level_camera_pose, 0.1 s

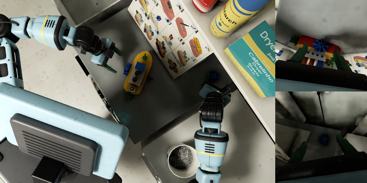R 338 940 118, 34 70 62, 87 1 -49, 86. L -95 990 212, 54 78 -30, 38 10 92, 74. Base. Camera 1069, 0 100 8, 100 0 0
R584735279534570562587501451086 L476748303554578470538510592074 B500500500

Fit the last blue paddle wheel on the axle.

R586741281535570562587501451086 L476748303554578470537509592074
